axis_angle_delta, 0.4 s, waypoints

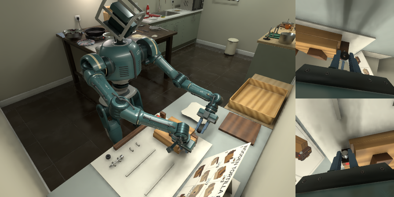R 604 -67 58, -2 33 -94, -100 -5 0, 21. L 600 95 77, 2 -72 -69, 100 2 1, 26. Base. Camera 868 -633 824, -56 59 -59, 72 69 1

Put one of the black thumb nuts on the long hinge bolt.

right position: 0.0 0.9 0.1; rotation: 0.49 0.37 0.79 0.1; gripper: 1.1
left position: 0.0 0.0 0.0; gripper: 0.0
base: 0.0 0.0 0.0
